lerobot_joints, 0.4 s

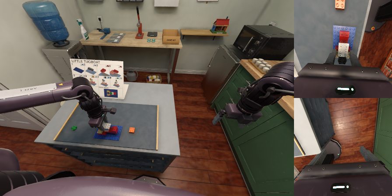R joints -38 125 29 112 -66 19 136, 439 -334 206, 0 0 -100, 0 -100 0, 110. L joints 98 70 -113 119 -75 -5 51, 382 303 107, 0 0 -100, -100 -6 0, 43. Torso joints 809. Base. Camera 133 13 668, 66 10 -75, 16 -99 0
{"right_j1.pos": -38.4, "right_j2.pos": 124.8, "right_j3.pos": 29.0, "right_j4.pos": 112.1, "right_j5.pos": -66.1, "right_j6.pos": 19.0, "right_j7.pos": 136.0, "right_grip.pos": 100, "left_j1.pos": 97.6, "left_j2.pos": 70.4, "left_j3.pos": -112.9, "left_j4.pos": 119.1, "left_j5.pos": -75.0, "left_j6.pos": -5.4, "left_j7.pos": 50.7, "left_grip.pos": 39, "t1.pos": 809.2, "forward.pos": 0.0, "left.pos": 0.0, "turn_left.pos": 0.0}

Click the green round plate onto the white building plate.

{"right_j1.pos": -38.4, "right_j2.pos": 124.8, "right_j3.pos": 29.1, "right_j4.pos": 112.2, "right_j5.pos": -66.1, "right_j6.pos": 19.0, "right_j7.pos": 136.1, "right_grip.pos": 100, "left_j1.pos": 100.4, "left_j2.pos": 78.7, "left_j3.pos": -110.8, "left_j4.pos": 117.3, "left_j5.pos": -79.8, "left_j6.pos": -3.1, "left_j7.pos": 38.2, "left_grip.pos": 42, "t1.pos": 809.2, "forward.pos": 0.0, "left.pos": 0.0, "turn_left.pos": 0.0}
